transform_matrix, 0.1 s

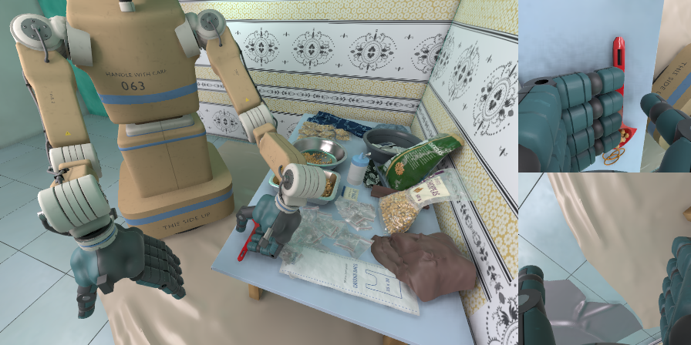R 696 -140 59, 1 0 -100, 0 100 0, 156, tips 0 -96 181, 43 93 184, 14 93 184, -14 93 184, -43 93 184. L 653 188 22, -30 -26 -92, -67 -63 40, 25, tips 0 61 180, 43 10 166, 14 10 166, -14 10 166, -43 10 166. Camera 1057 17 575, -74 32 -59, 40 92 -1
right matrix: -1.000 0.003 0.012 0.696 0.003 1.000 0.004 -0.140 -0.012 0.004 -1.000 0.059; gripper: 0.156; thumb: 0.000 -0.096 0.181; index: 0.043 0.093 0.184; middle: 0.014 0.093 0.184; ring: -0.014 0.093 0.184; little: -0.043 0.093 0.184
left matrix: 0.679 -0.668 -0.304 0.653 -0.733 -0.628 -0.259 0.188 -0.018 0.399 -0.917 0.022; gripper: 0.025; thumb: 0.000 0.061 0.180; index: 0.043 0.010 0.166; middle: 0.014 0.010 0.166; ring: -0.014 0.010 0.166; little: -0.043 0.010 0.166

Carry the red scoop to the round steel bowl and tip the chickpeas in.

right matrix: -1.000 0.003 0.012 0.696 0.003 1.000 0.004 -0.140 -0.012 0.004 -1.000 0.058
left matrix: 0.679 -0.668 -0.303 0.654 -0.734 -0.630 -0.256 0.188 -0.020 0.396 -0.918 0.010; index: 0.043 0.011 0.166; middle: 0.014 0.011 0.166; ring: -0.014 0.011 0.166; little: -0.043 0.011 0.166
